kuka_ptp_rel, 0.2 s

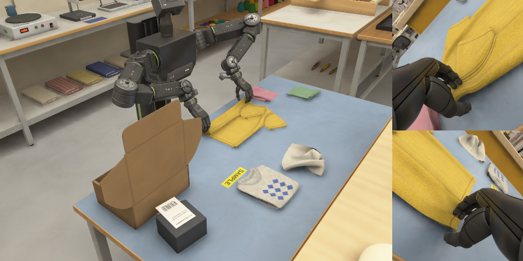R joints 96 58 -114 143 38 -76 95, 405 -166 24, 0 0 -100, 100 0 0, 34, tips 13 16 104, 18 62 105, 4 62 105, -10 63 102, -23 65 92. L joints 112 51 -132 142 38 -69 105, 406 165 25, 1 0 -100, -100 -1 -1, 34, tips 13 -16 104, 18 -62 106, 4 -63 105, -11 -63 102, -23 -64 92. Torso joints 612. Base. Camera 1276 -1188 882, -56 63 -55, 76 65 -4

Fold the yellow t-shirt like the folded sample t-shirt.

R: PTP_REL {A1 0.12, A2 -0.01, A3 -0.02, A4 0.14, A5 0.09, A6 -0.10, A7 0.08}
R: GRIP(33.2)
L: PTP_REL {A1 0.07, A2 0.09, A3 0.20, A4 0.19, A5 0.21, A6 -0.19, A7 -0.08}
